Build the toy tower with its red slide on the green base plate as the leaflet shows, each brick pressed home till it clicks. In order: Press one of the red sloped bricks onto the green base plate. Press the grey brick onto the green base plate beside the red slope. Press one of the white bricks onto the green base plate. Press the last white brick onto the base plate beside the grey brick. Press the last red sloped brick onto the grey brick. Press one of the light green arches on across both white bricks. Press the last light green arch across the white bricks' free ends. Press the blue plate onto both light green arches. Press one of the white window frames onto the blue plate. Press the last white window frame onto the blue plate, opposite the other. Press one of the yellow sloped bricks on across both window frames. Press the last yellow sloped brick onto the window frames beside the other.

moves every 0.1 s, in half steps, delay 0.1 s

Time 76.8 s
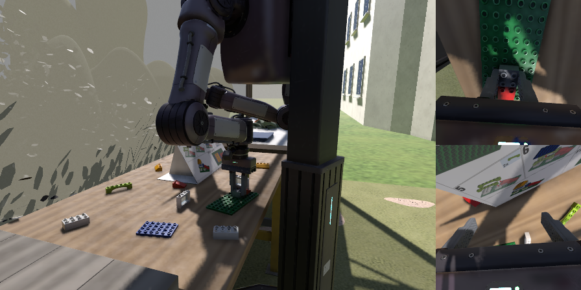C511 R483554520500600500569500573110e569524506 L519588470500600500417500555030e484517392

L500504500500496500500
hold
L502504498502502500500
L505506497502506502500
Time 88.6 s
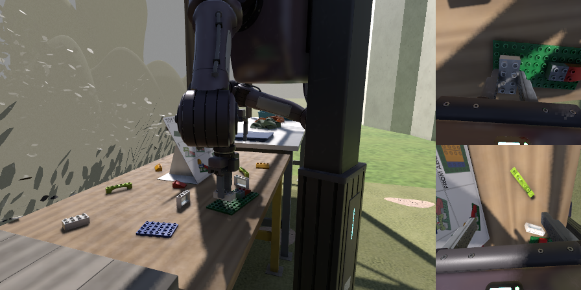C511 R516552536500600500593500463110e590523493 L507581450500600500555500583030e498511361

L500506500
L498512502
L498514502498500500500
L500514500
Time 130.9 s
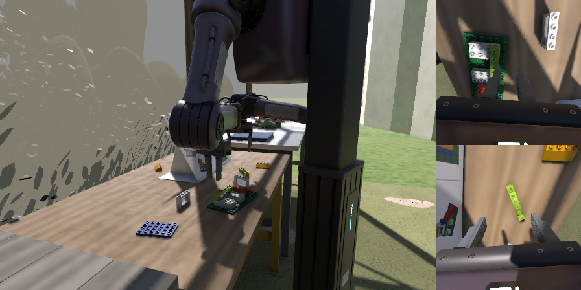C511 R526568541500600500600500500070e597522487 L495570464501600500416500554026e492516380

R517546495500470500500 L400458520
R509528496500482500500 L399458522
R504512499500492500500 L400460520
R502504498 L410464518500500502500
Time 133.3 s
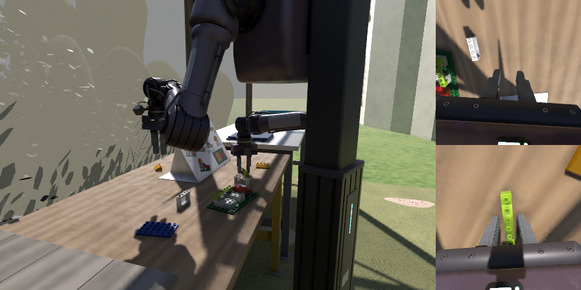C511 R530590541499600500597500525031e596522479 L452552473500600500416500554026e484520398

hold
hold
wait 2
R500480498500506500500
R501460494500512500500
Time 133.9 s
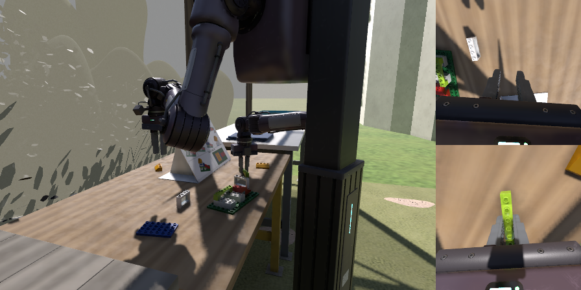C511 R530590541500600500597500525014e596522479 L452552473500600500416500554026e484520398

R499444477500518500500
R495436454500524500500
R489444422500528500500
R484460399498528500500
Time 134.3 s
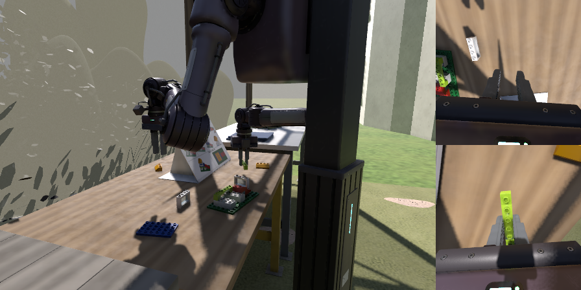C511 R529577534499600501600501508014e605520482 L452552473500600500416500554026e484520398

R482478386498526500500
R481492382498526500500
R482498380500526500500
R482498380500526500500
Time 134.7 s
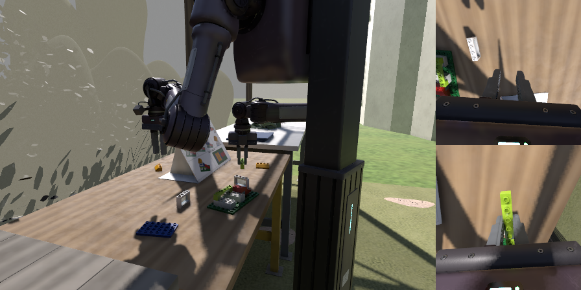C511 R525573508500600500599500488014e613518496 L452552473500600500416500554026e484520398

R482498380498526502500
R480500378498526502500
R480500378500528500500
R479500381500526500500
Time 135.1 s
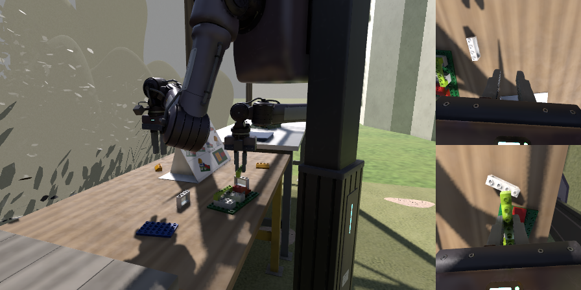C511 R522573485500600500595500470014e607519506 L452552473500600500416500554026e484520398

R481502394498524502500
R484504407498524502500
R488506428500520500500
R492508451500514500500
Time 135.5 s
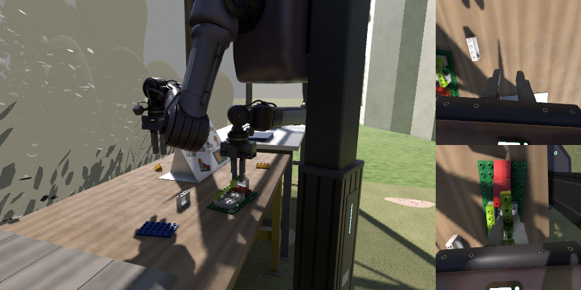C511 R518574461500600500588500452014e592522507 L452552473500600500416500554026e484520398

R495510474500508502500
R498508491500504502500
R500504500
hold
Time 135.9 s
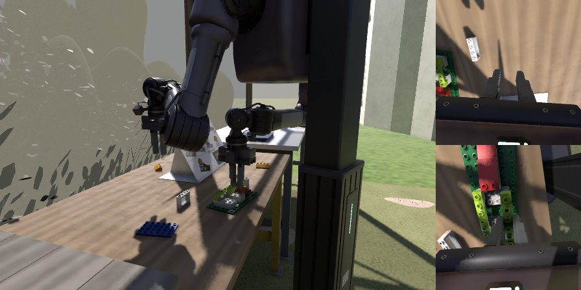C511 R516576455500600500584500445014e587523505 L452552473500600500416500554026e484520398

hold
hold
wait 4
R502506500
R500512498
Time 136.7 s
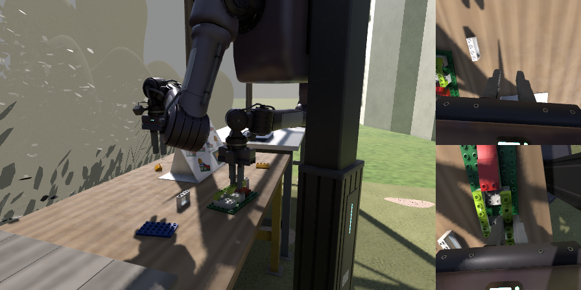C511 R516576455500600500584500446014e588523504 L452552473500600500416500554026e484520398

R501516496
R502518498
R502518500
R502514502
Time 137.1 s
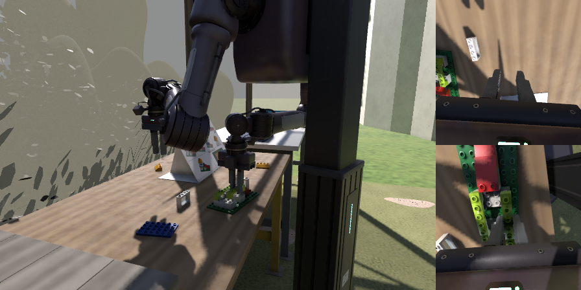C511 R516580455500600500584500446014e589523502 L452552473500600500416500554026e484520398

R501510504
hold
hold
R502500500
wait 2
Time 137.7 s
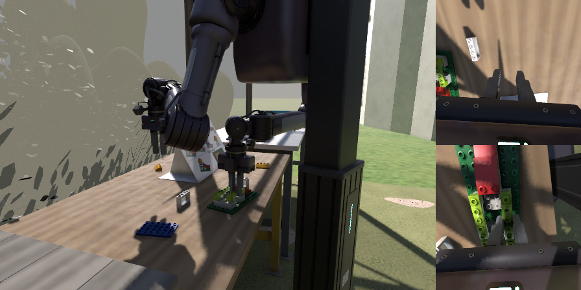C511 R516582455500600500584500446014e590523501 L452552473500600500416500554026e484520398

R502500500500498500500
hold
R502502500
R502504500
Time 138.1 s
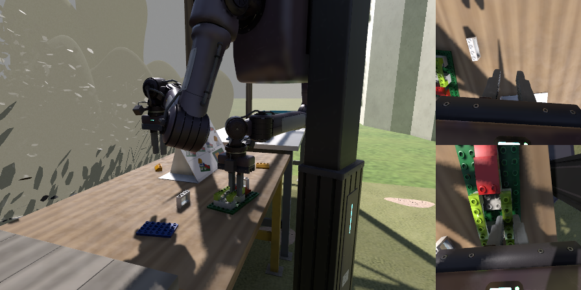C511 R516583455500600500584500446014e590523501 L452552473500600500416500554026e484520398

hold
R500502502500498500500
R504504501500500500500
R506504499500504500500
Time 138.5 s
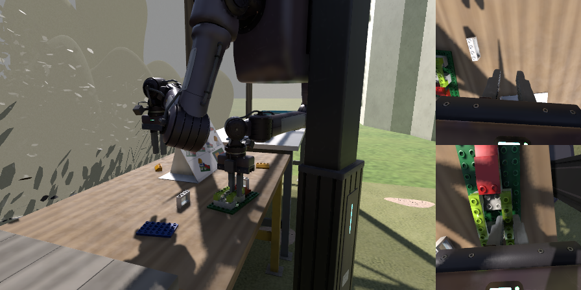C511 R516583455501600500585500447014e590523501 L452552473500600500416500554026e484520398

R506508499500502500500
R502510498
R502510498
R502510500
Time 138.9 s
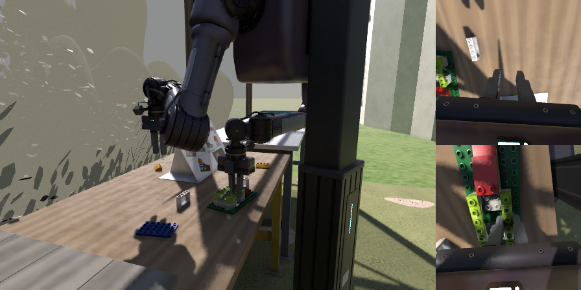C511 R516584455501600500584500446014e590523500 L452552473500600500416500554026e484520398

R502510500500498500500
hold
hold
R504504501
R504500501500500500512
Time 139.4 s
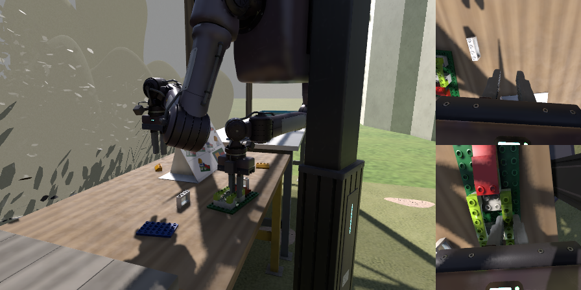C511 R516584455500600500584500446014e590524500 L452552473500600500416500554026e485520398

hold
hold
hold
hold
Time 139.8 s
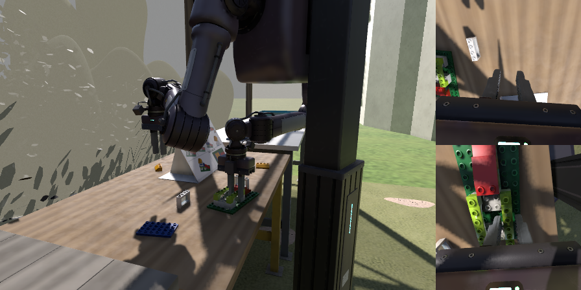C511 R516584455501600500584500446026e590524500 L452552473500600500416500554026e484520398

hold
R500496500
R500476500
R503454505
R508446530
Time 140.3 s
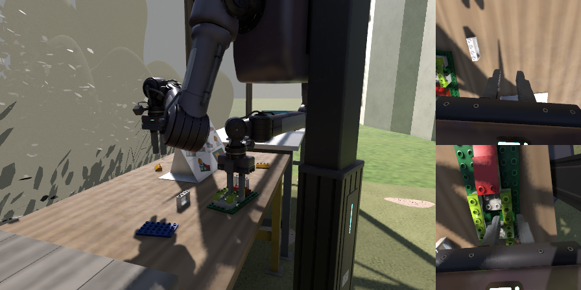C511 R516582455500600500584500446026e590523501 L452552473500600500416500554026e484520398

R513446558
R519452588
R523458607
R526462613
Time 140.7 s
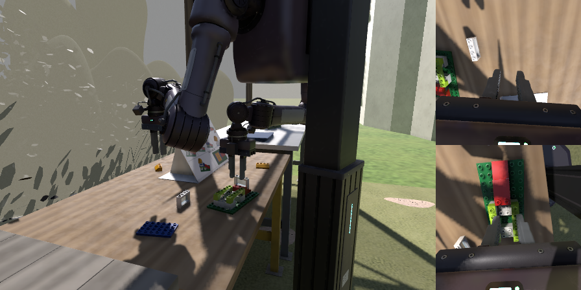C511 R519569471500600500584500446026e597520512 L452552473500600500416500554026e484520398

R524466613
R523468615
R523468617
R525468615
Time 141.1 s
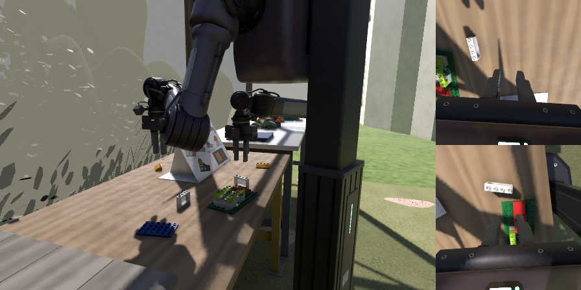C511 R524561496500600500584500446026e609517512 L452552473500600500416500554026e485520398

R524470613
R522472604502500500500
R518476590
R515482568
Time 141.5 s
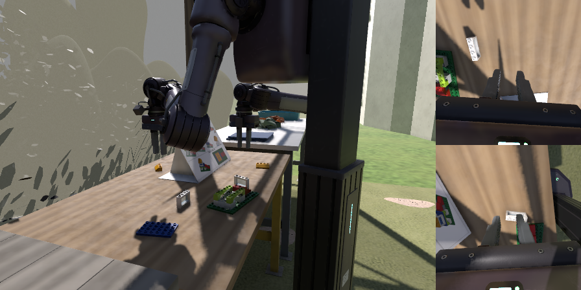C511 R528555517500600500584500446026e612516509 L452552473500600500416500554026e485520398

R510488549
R507492528
R505496513
R503498505
